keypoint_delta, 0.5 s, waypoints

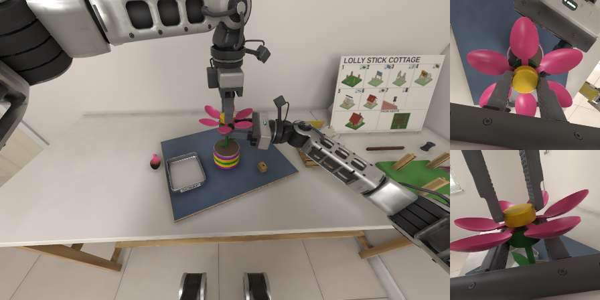R 3 260 354, -99 -4 12, 12 0 99, 44. L 5 218 353, 0 100 1, 15 1 -99, 36. Base. Head 0 45. Camera 421, 0 71 70, 100 0 0

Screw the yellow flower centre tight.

R500500500501500510499500490 L499500500477500544526500457 B500500500
